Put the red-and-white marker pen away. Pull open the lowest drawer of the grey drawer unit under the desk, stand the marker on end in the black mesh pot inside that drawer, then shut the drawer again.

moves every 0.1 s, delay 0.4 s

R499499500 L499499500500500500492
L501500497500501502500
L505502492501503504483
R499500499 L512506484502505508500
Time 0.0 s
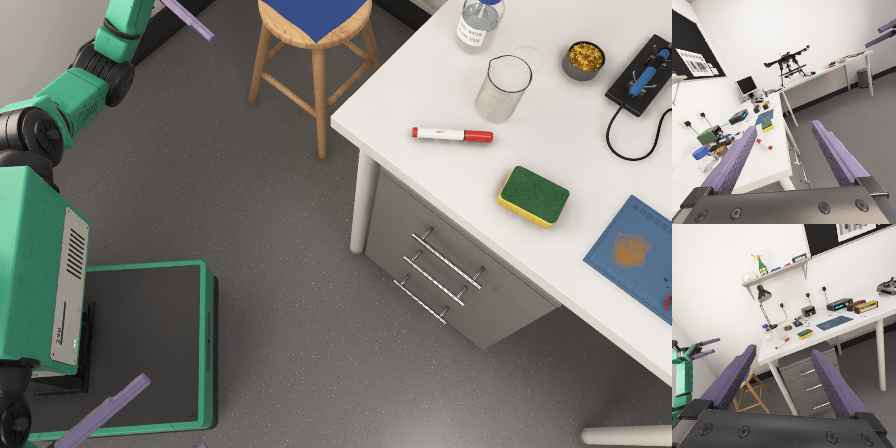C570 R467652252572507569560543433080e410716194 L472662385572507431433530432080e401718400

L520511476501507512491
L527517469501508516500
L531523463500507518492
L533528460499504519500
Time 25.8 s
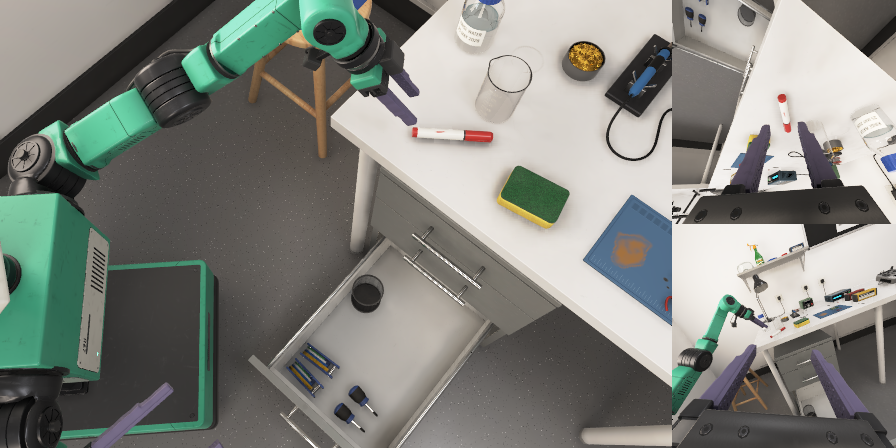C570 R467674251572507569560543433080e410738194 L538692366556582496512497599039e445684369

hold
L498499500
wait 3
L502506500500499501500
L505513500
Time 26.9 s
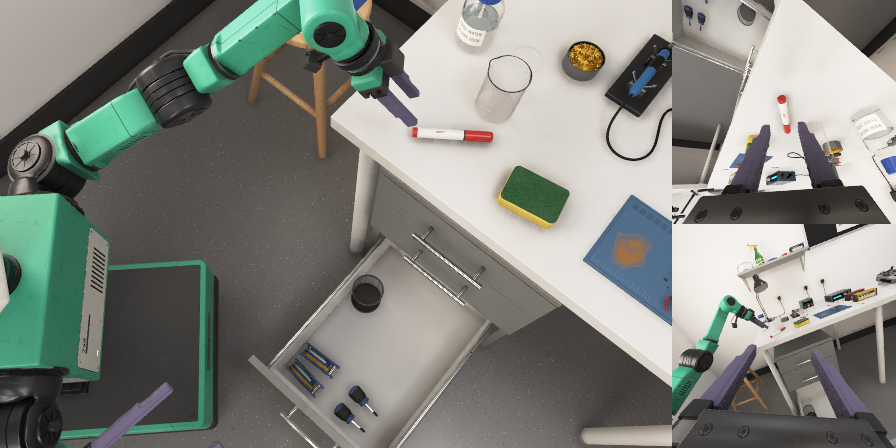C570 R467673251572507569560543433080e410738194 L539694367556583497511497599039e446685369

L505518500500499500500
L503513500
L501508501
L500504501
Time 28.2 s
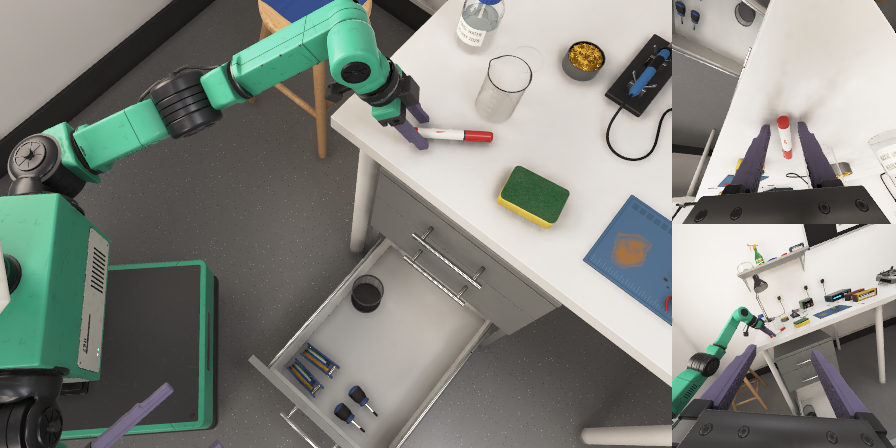C570 R467674251572507569560543433080e410738194 L545711366554584498508498600039e448693368

L499495500
L498488500500500499500
L497479498501501498500
L497474496501503497500
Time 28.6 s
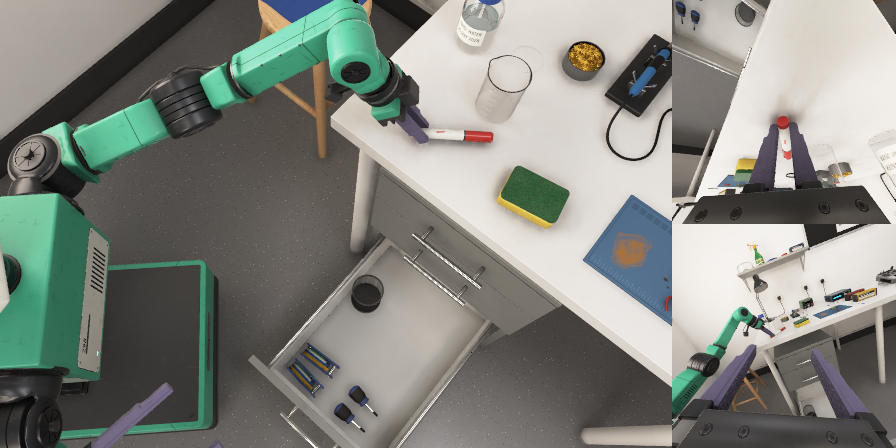C570 R467673251572507569560543433080e410738194 L545711366554584498508498600015e448693368

L496476488502507497500
L494482479503512498500
L489490466506519498500
L483496456510526499500
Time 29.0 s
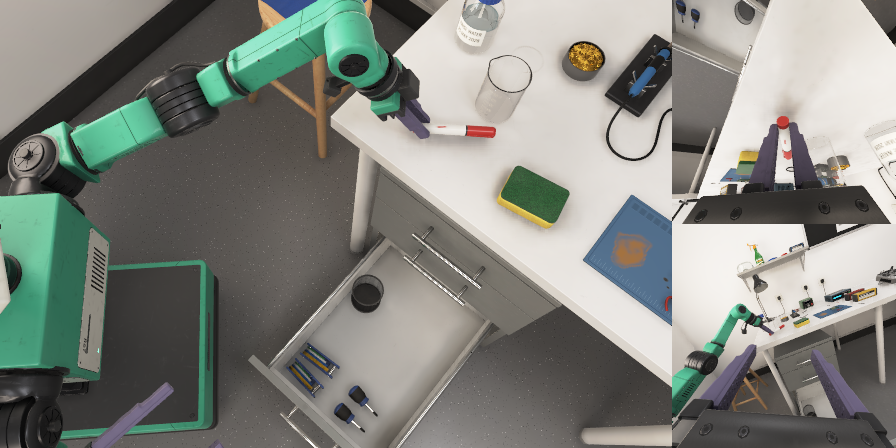C570 R467673251572507569560543433080e410738194 L545705366555584498509497600015e448689367

L478503453513531499500
L476508454515533499500
L476516460517533498500e505525501
L478523465519532498500
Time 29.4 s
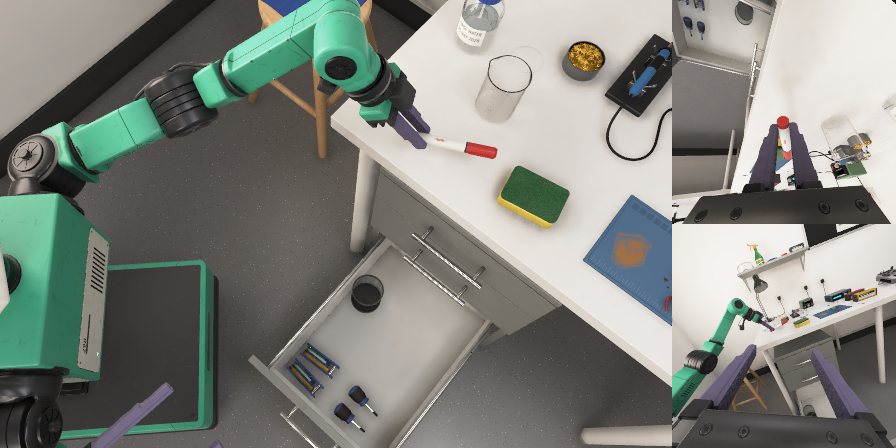C570 R467674251572507569560543433080e410738194 L542699354557582492530489595015e448688366

L482531471520530498500
L486538477521530497500
L491545483522529496500
L496551487523529496500
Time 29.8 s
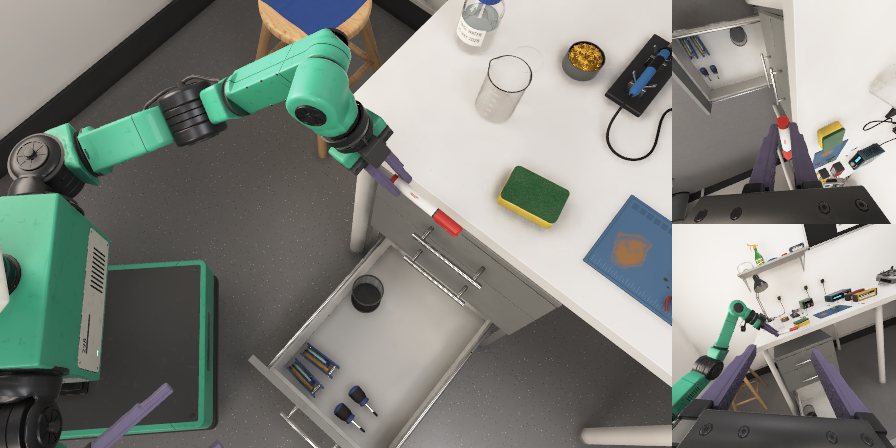C570 R467673251572507569560543433080e410738194 L532703336554583486568467565015e450698367

L500556492523528496500
L503560496522528495500
L505562500522527495500
L506561503522527495500
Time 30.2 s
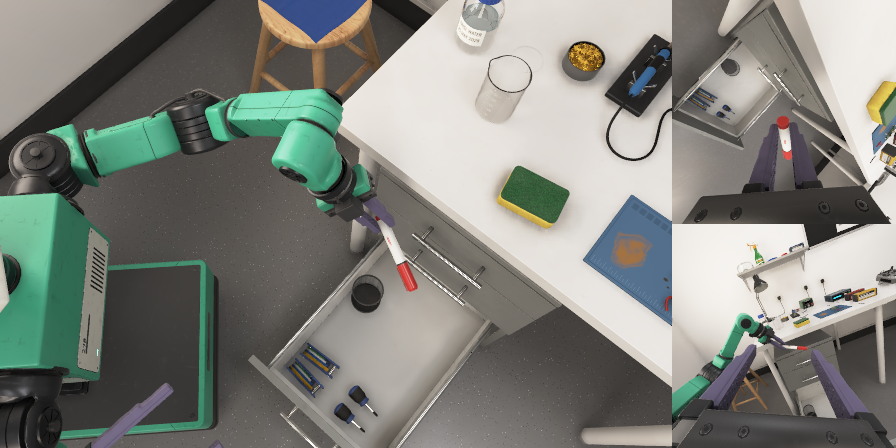C570 R467674251572507569560543433080e410738195 L528721326553585491585449517015e450709369

L506560505522528495500
L505559506522529495500
L505556507521529496500
L505553508521529496500
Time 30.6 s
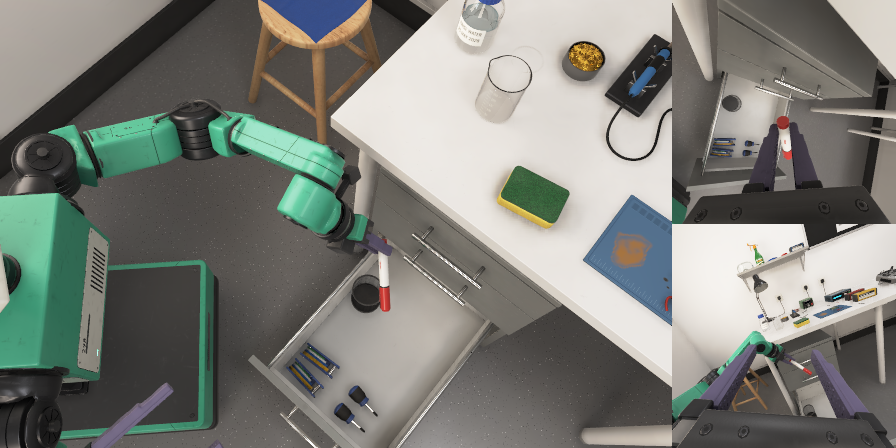C570 R467674251572507569560543433080e410738195 L530747325556583498577447464015e447719373

L506550508521529495500
L506548509521529495500
L505543510519526496500
L505537510517522496500
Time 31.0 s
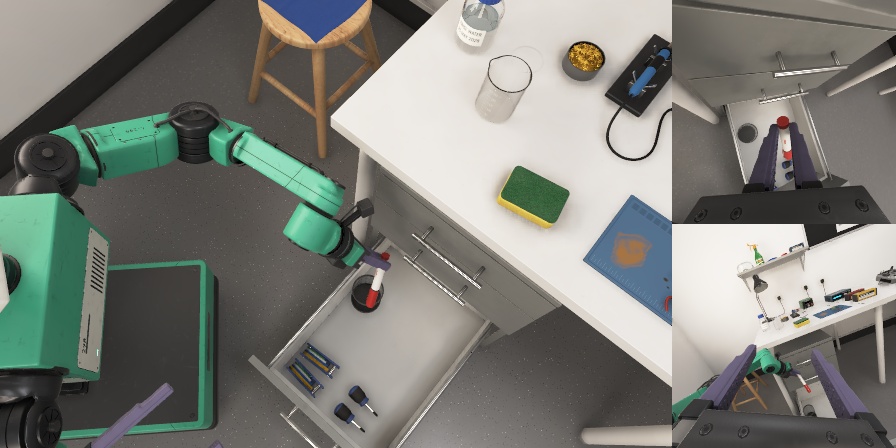C570 R467674251572507569560543433080e410738195 L532773327560580500549463421015e443727376

L504526508512516497500
L503516506507510498500
L501506504503505499500
hold
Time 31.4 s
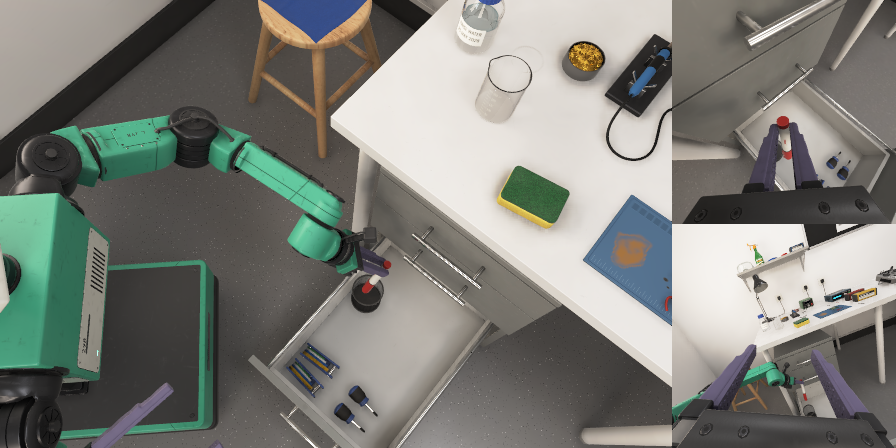C570 R467674251572507569560543433080e410738195 L535793331564577498510489401015e441732376

L500499501
hold
hold
hold
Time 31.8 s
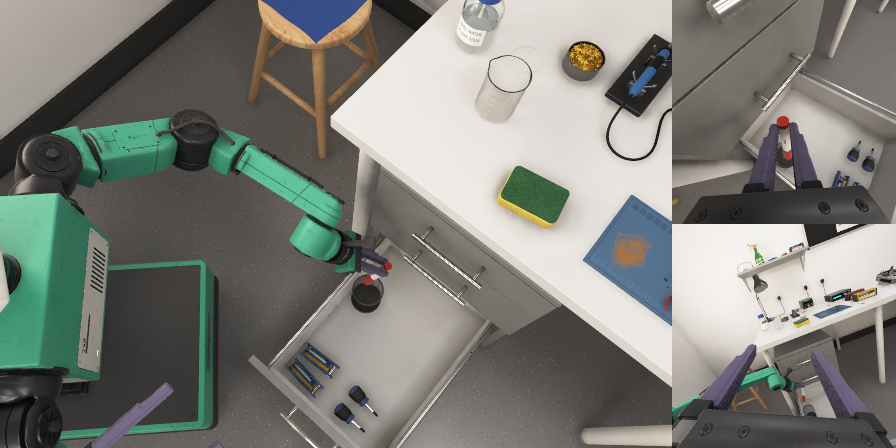C570 R467674251572507569560543433080e410738195 L536799333565576497497498400015e440734376

L499499500
R499501501 L499501500
R499507501e499508500 L499507501e500508499
R499515500e499516500 L500515500e501516499
R499522500e500523501 L500522500e501522498
R499525501e500526503 L500524500e500523498
R499522501e500523501 L499521500e500521499
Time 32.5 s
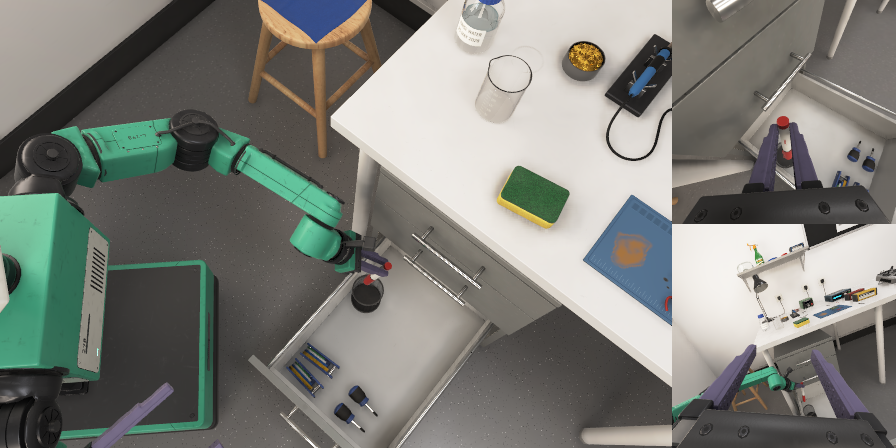C570 R467674251572507569560543433080e410738195 L536800333565576497497498400015e440734375

R499519500e500520500 L499519500e501520499
R499518500e500519499 L500518500e501520499
R499519501e500520499 L500519500e500521499
R499518501e500519499 L499517500e500520500
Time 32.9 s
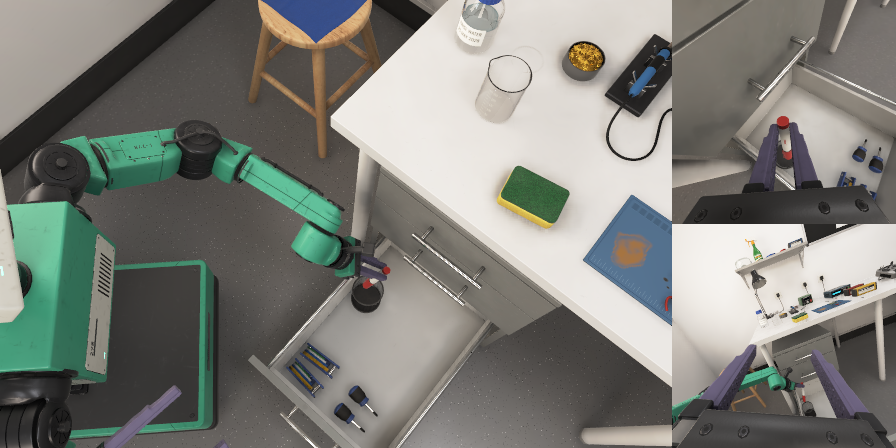C570 R467684251572507569560543433080e410747196 L536810333565576497497498400015e440742375

R499513501e500513496 L499513500e500517501
Re500505496 Le501510501
hold
R499499500
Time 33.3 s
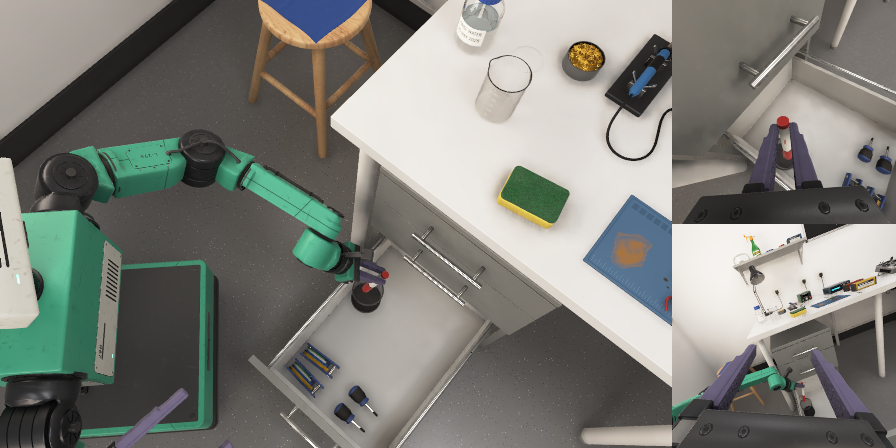C570 R467693251572507569560543433080e410756196 L536819333565576497497498400015e440751375

hold
hold
L500505501501500500500
L500511501
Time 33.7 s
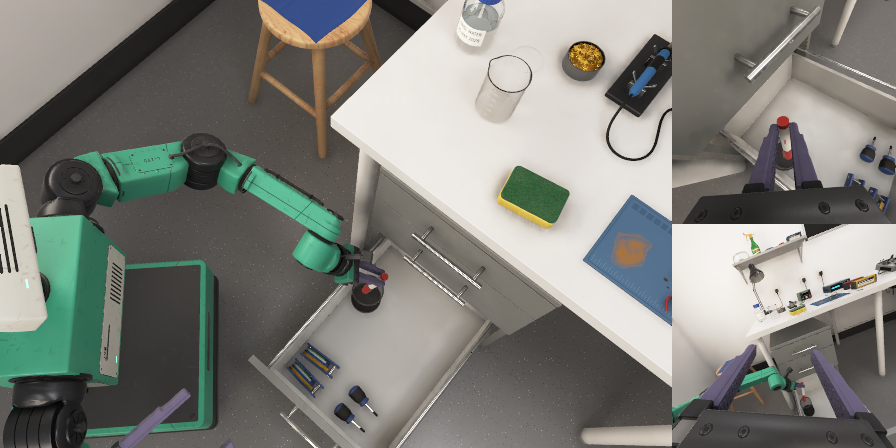C570 R467695251572507569560543433080e410759194 L536821332565576497497498400015e440756376

L501520501
L501528502500500499500
L502533503
L502535503501500499500
L502534503
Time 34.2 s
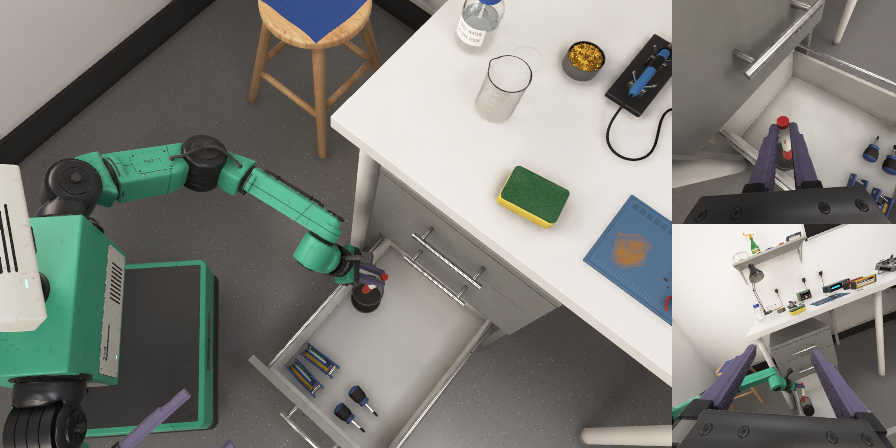C570 R467695251572507569560543433080e410759194 L536823333565576497497499400015e440756374

L501532503
L500525502500500499500
L500517501
L500510500
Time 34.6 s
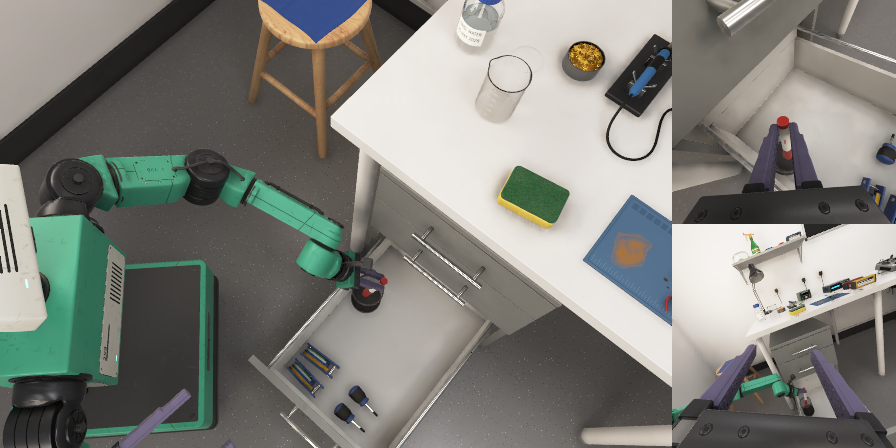C570 R467695251572507569560543432080e410759194 L537837334565576498497500400015e441761368

L500506500
hold
L499500500
hold
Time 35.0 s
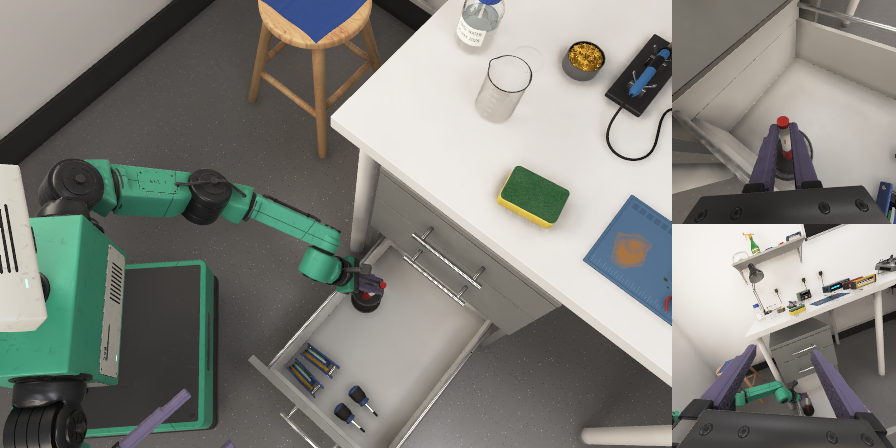C570 R467695251572507569560543432080e410759194 L537849335566575498497500400015e441765359

hold
L499499500500500500521
hold
hold
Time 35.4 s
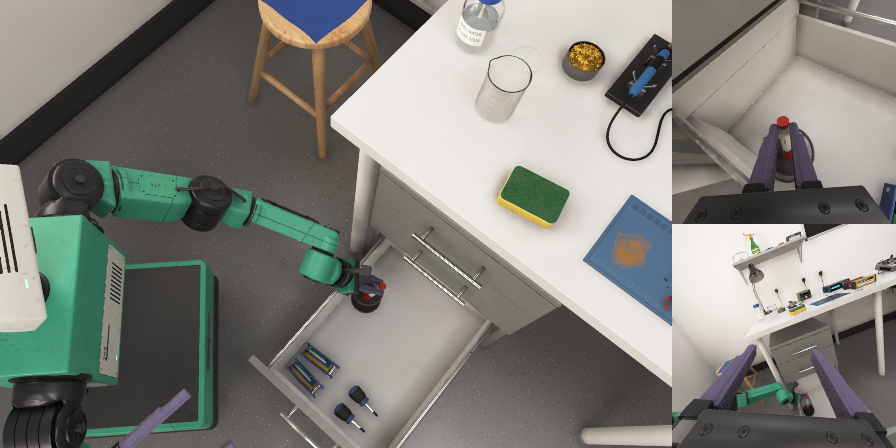C570 R467695251572507569560543433080e410759194 L538850334566575498497500400015e441765357

hold
hold
hold
L498496500
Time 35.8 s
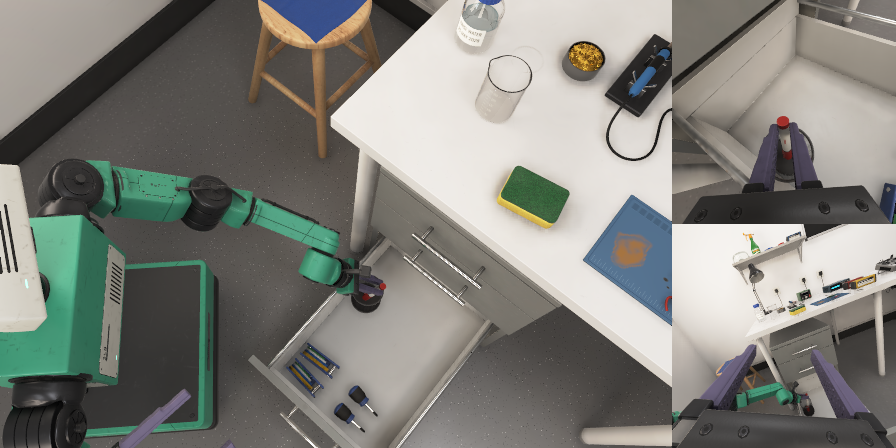C570 R467695251572507569560543433080e410759194 L537850334566575498497501400015e441765357

L495491500
L490484500
L485478500500500501500
L482478497500500502500
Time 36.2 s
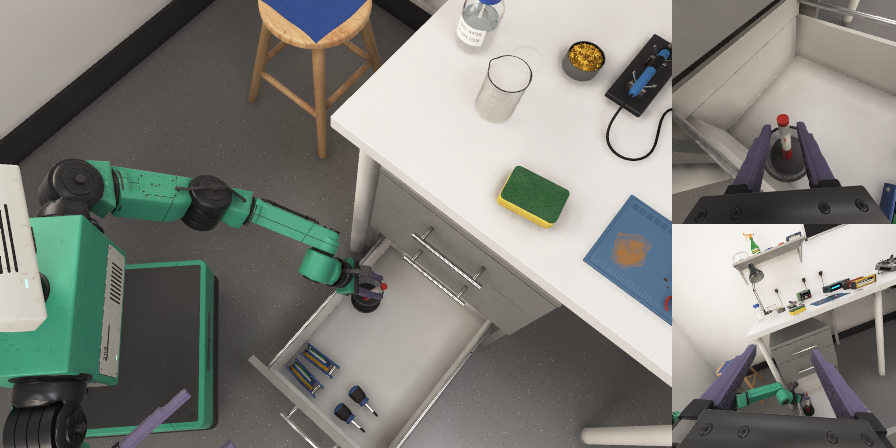C570 R467695251572507569560543433080e410759194 L537850334566575498497501400036e441765357

L481481491501500504500
L476483481502500507494
L468483467502500510500
L462483458503500512489
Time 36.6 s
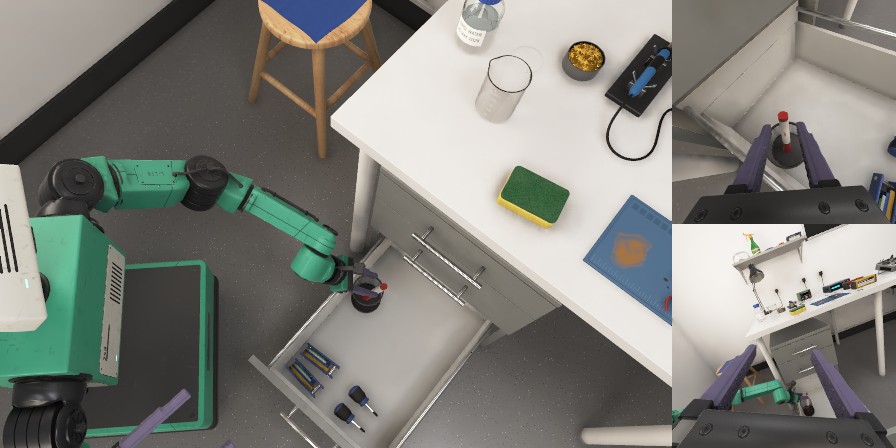C570 R467695251572507569560543433080e410759195 L533843334566575498497501400036e439764367

L459482453504499513500
L457480452504499512484
L456479452504499511500
L456480453504499509479e512496470
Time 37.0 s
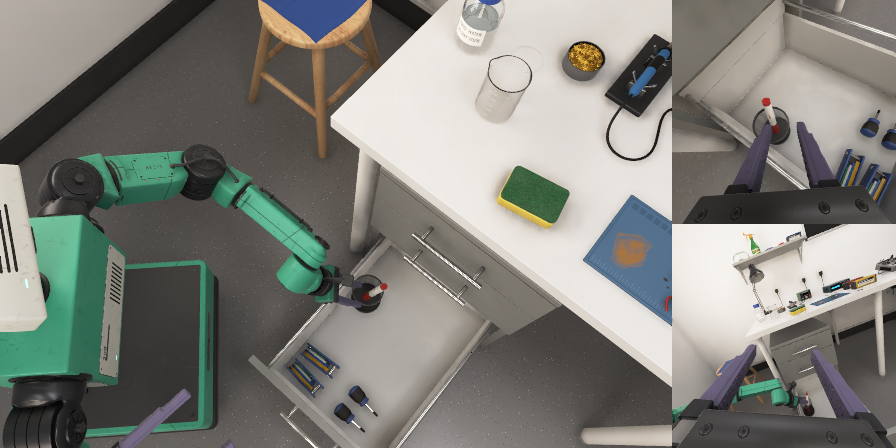C570 R467695251572507569560543433080e410759194 L521836324557582500497503400036e438762372

L455481453504500508500e511495467
L454482454505501506495
L453484454505502504500
L452488456504502502497e506492461
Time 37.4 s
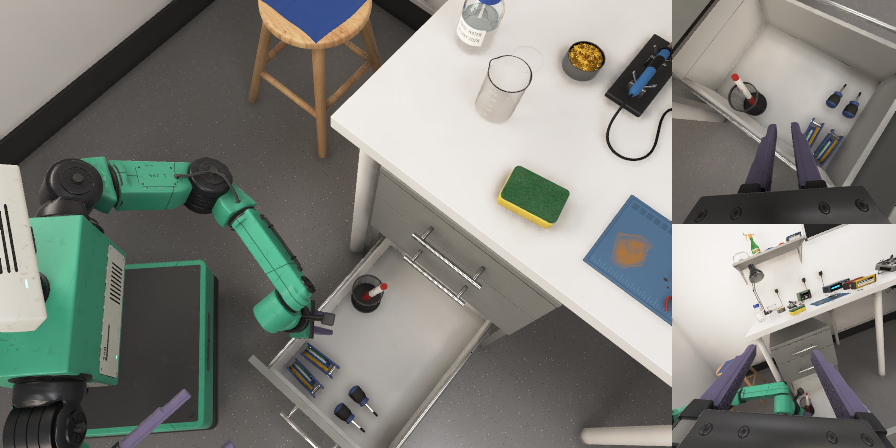C570 R467695251572507569560543433080e410759194 L503828304543590506497508400015e442761364

L451493459504503501500e505489461
L455502466504503500495e499494463
L462511473503503499500
L471520481502503498500
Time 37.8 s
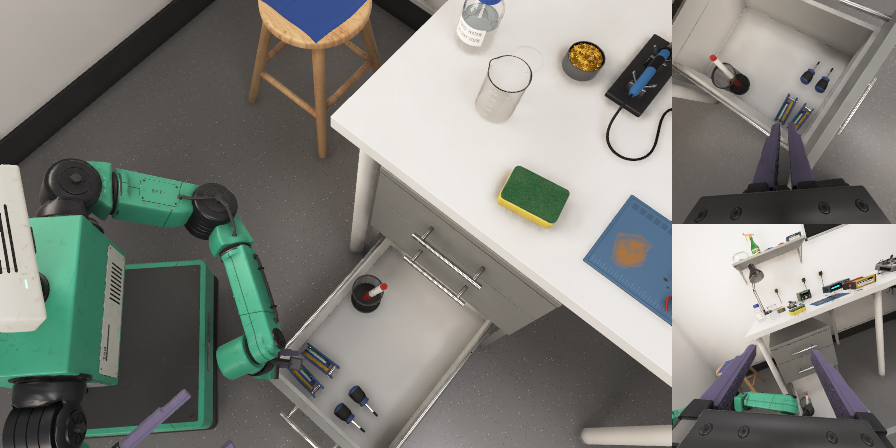C570 R467695251572507569560543433080e410759195 L483821284537592511495514401005e446760350

L477529489501503498500
L484531496501502498500
L490527500501501498500
L495518502501501498500
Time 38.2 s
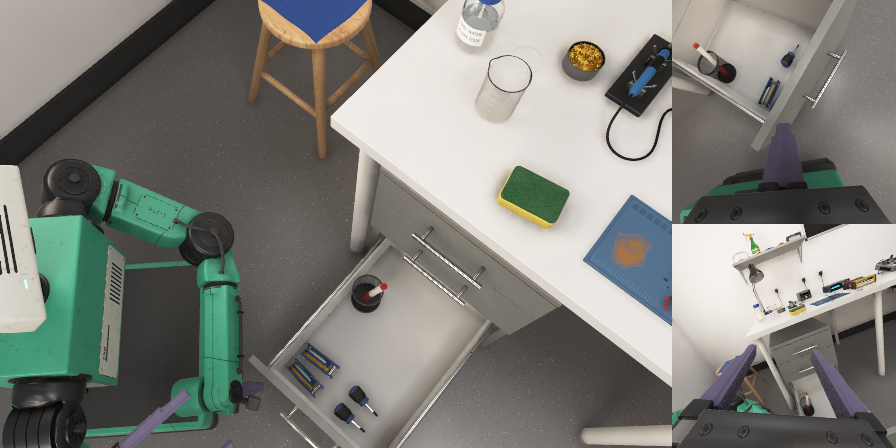C570 R467695251572507569560543433080e410759194 L466824270539591515491520402000e445758334

L497508501
hold
hold
L500499501
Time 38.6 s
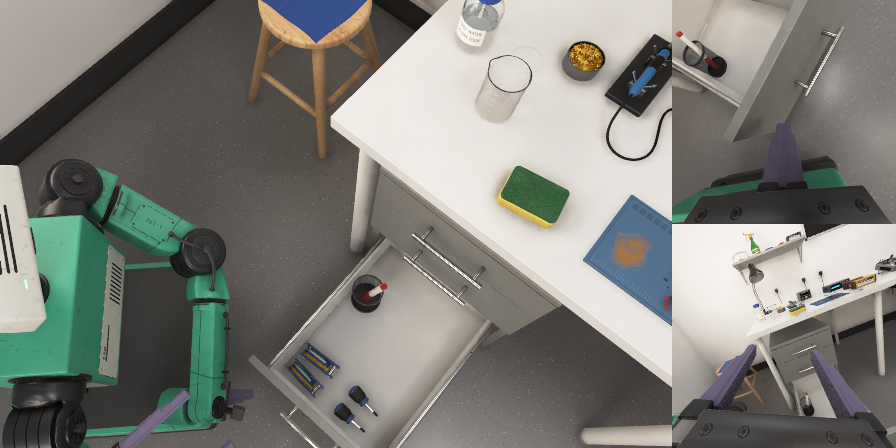C570 R467695251572507569560543433080e410759194 L460836269542589516489523403000e441763329

L504499504
L510498511501499500500
L515498515502499499500
L515499516503499499500
L516500519503498498500
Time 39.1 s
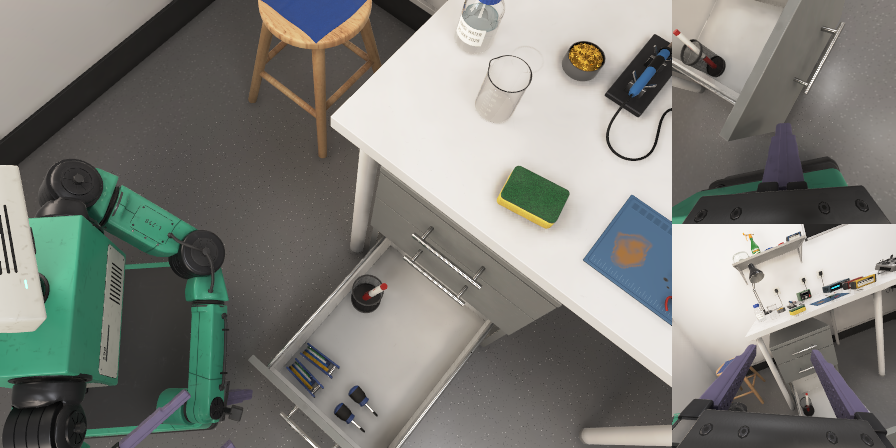C570 R467695251572507569560543433080e410759194 L459837269543589516489523403000e440763329

L520499523503498498500e508492511
L526499530504498497500e511487513
L535499540506496496500
L537499543505496496500
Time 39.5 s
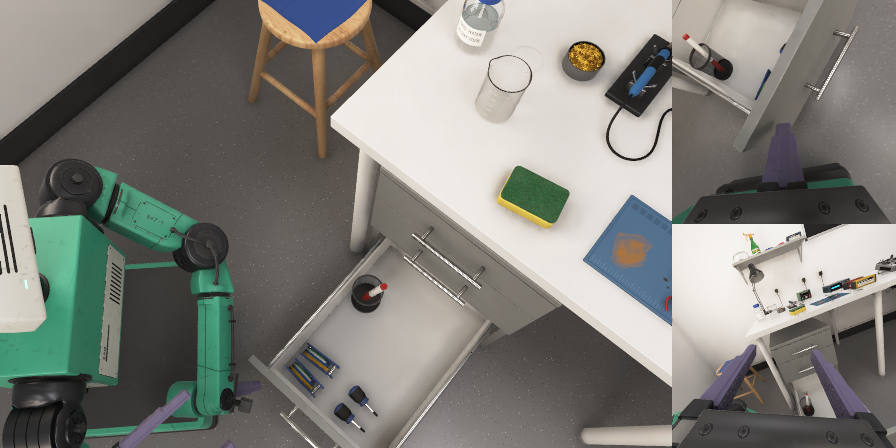C570 R467695251572507569560543433080e410759194 L465837274543588519490525404000e442762332

L538499544504496495500
L538499545504495495500
L538499545503495496500
L538499545502495495500
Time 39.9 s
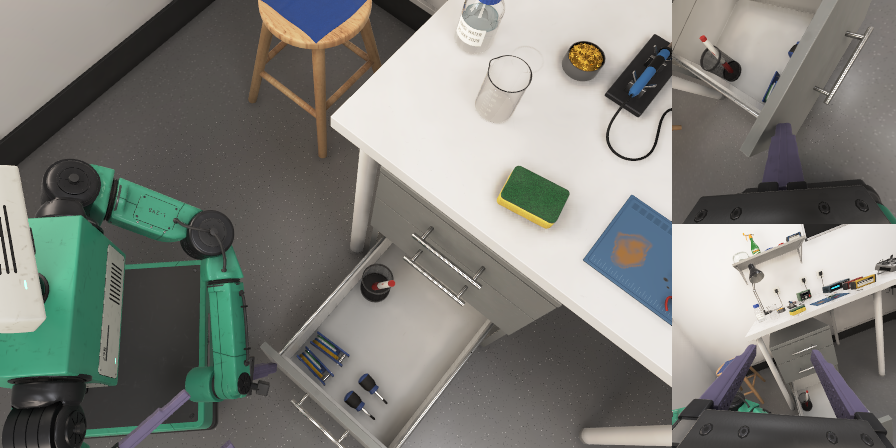C570 R467695251572507569560543433080e410759194 L475837286545586524494530405000e446758338

L538499545502496495500
L538499545502496495500
L538499545501496495500
L538499545500497495500
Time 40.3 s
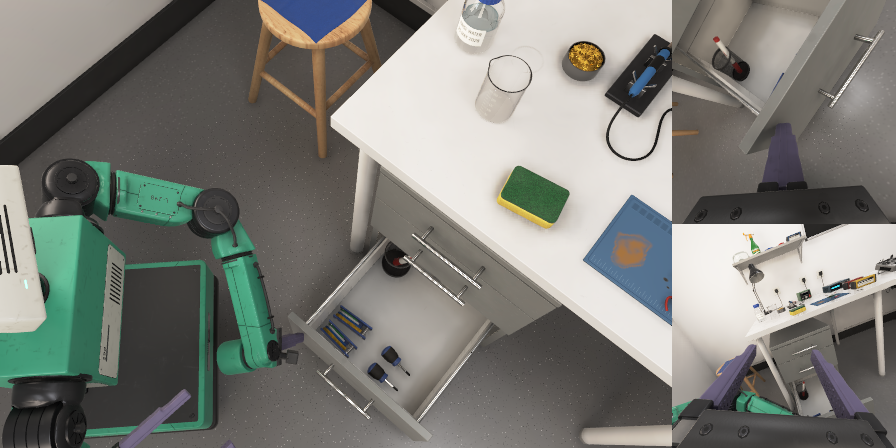C570 R467695251572507569560543433080e410759194 L490837303548582530501534406000e448755349

L538499545500498495500
L538499545500498494500
L537499545501499494500
L536499543501500494500
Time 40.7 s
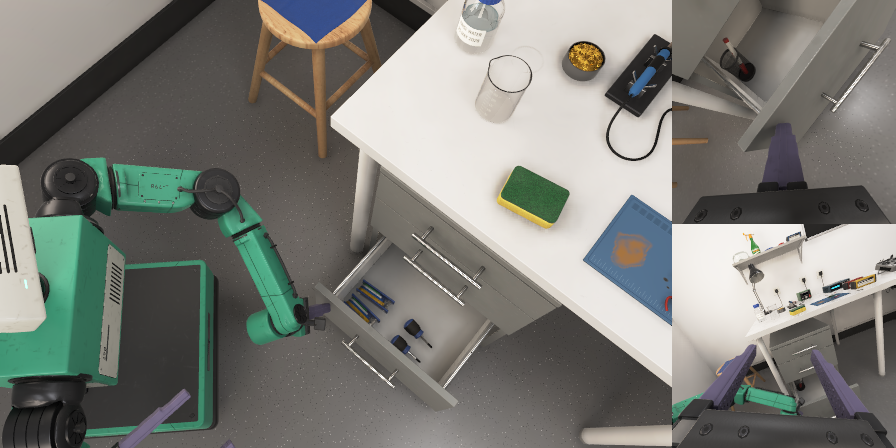C570 R467695251572507569560543433080e410759194 L506837321552579534508535407000e448753358

L533499540501500494500
L527499534501501495500
L522499527501501496500
L516499521501501497500
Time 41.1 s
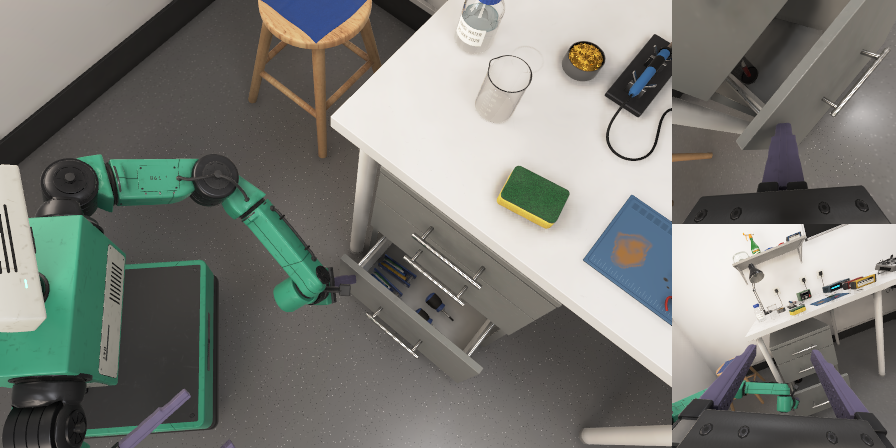C570 R467695251572507569560543433080e410759195 L521837339557575534512533406000e447752364

L512499515501501497500
L508499511
L506499508
L503499504500500499500
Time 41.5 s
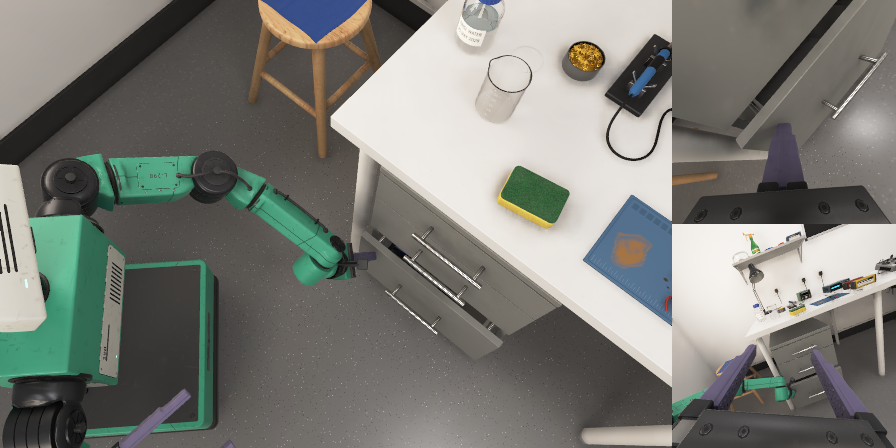C570 R467695251572507569560543433080e410759195 L533837353562571533512533406000e446753365

L501499502
hold
hold
hold
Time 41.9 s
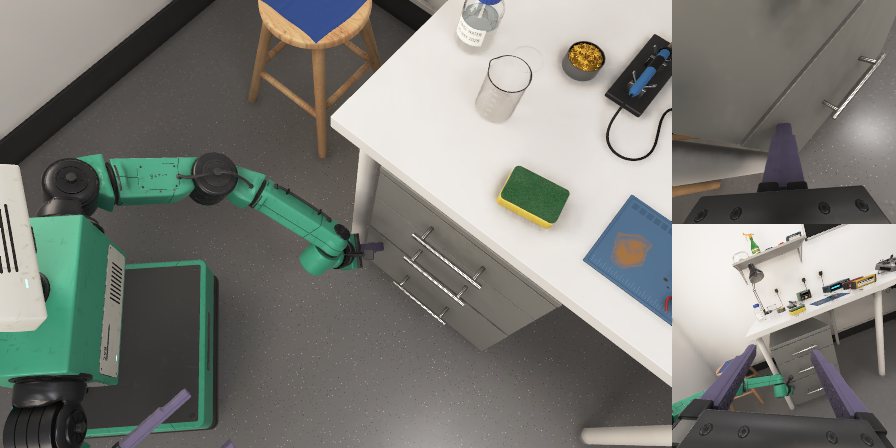C570 R467695251572507569560543433080e410759195 L538837358564570533512533407000e446753364

L495498495
L489497489
L482494483
L476493477500500500540
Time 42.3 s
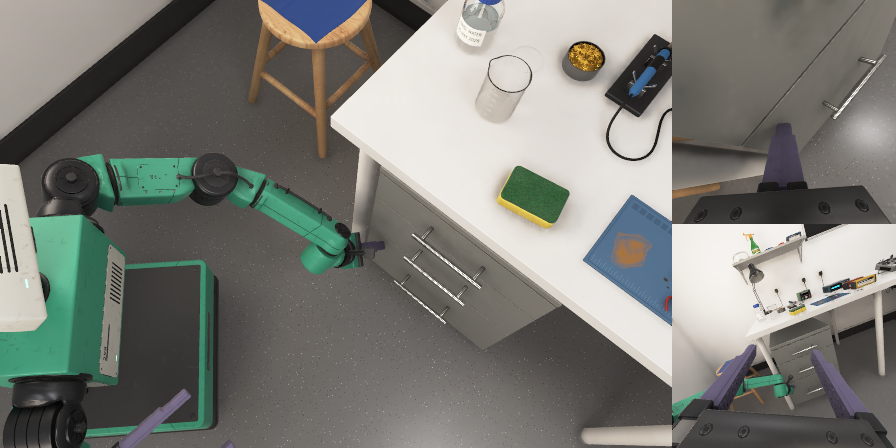C570 R467695251572507569560543433080e410759195 L538837359564569533512533407000e446753364

L475493476500500500540
L477495478500500500540
L483497484500500500540
L490497490500500500540
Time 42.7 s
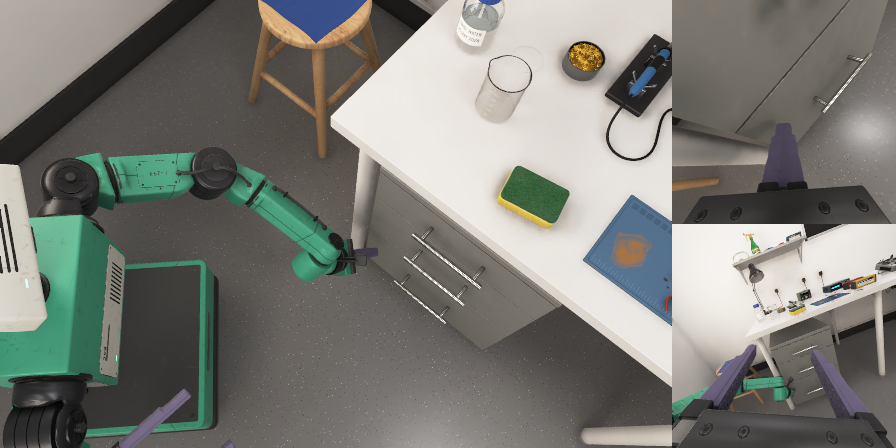C570 R467695251572507569560543433080e410759195 L532836353564569533512533406000e446752367

L495498495500500500540
hold
hold
hold
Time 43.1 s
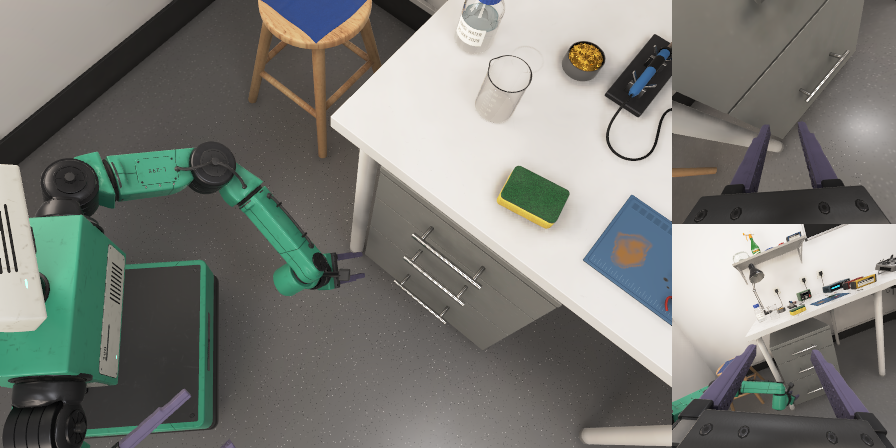C570 R467695251572507569560543433080e410759195 L524834344565569533512533406055e445751369

hold
hold
L501499500
hold
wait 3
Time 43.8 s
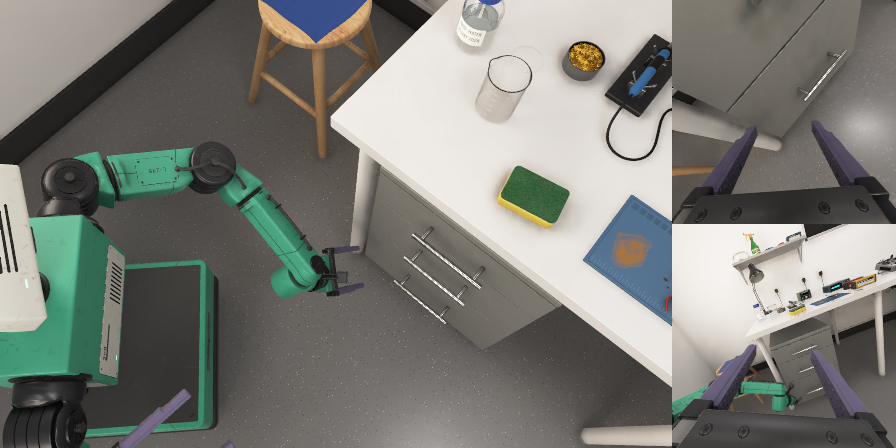C570 R467695251572507569560543433080e410759195 L523834344565569533512533406080e445751369

hold
hold
hold
hold
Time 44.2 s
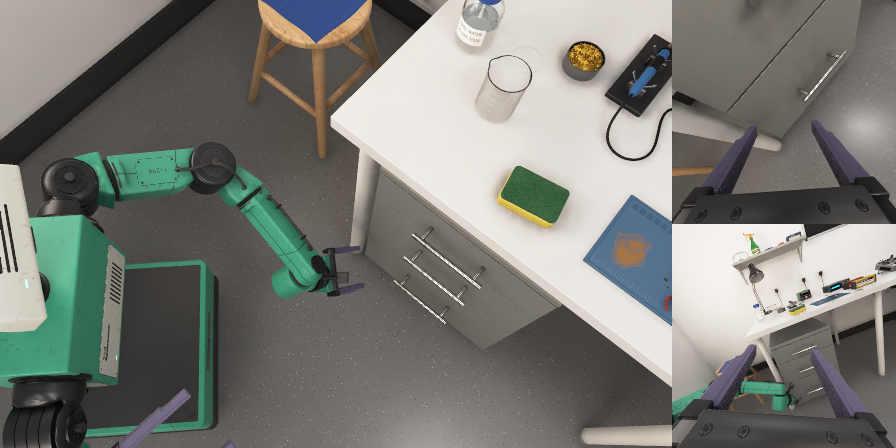C570 R467695251572507569560543433080e410759195 L524834343565569533512533406080e445751369

hold
hold
hold
hold
